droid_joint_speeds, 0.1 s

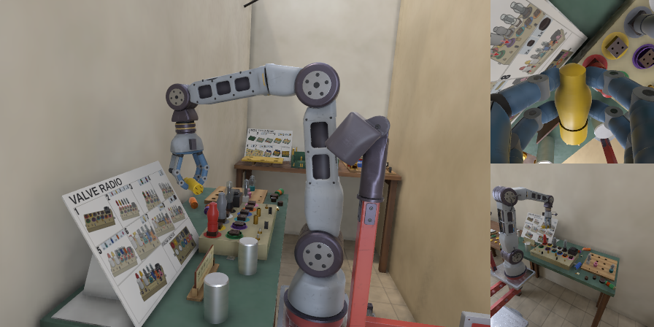R joints 7 0 102 -2 83 130, 710 -57 196, -8 -2 -100, -73 -68 7, 16, tips 18 -15 146, 18 17 146, -18 22 147, -18 -20 146. Torso joints 217. Base. Camera 403 829 426, 15 -97 -18, -99 -16 4

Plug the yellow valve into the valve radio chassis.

[-0.11, 0.09, -0.07, -0.28, 0.20, -1.12, 0.99, 0.000, 0.000, 0.000, 0.000, 0.000, 0.000, 0.000, 0.000, 0.000, 0.000, 0.000, 0.000, 0.000, 0.000, 0.000, 0.00]
